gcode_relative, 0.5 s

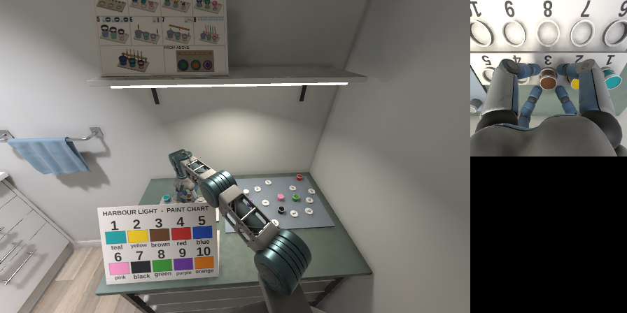R 633 400 863, 4 0 -100, 67 74 3, 47, tips 0 -33 157, 33 0 158, 0 33 158, -33 0 157. Base. Camera 28 162 1566, 81 -1 -59, -2 -100 0

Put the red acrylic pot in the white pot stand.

G91 G1 X9.7 Y-44.3 Z28.8 A0.0 B-0.3 C-0.5 S47.7
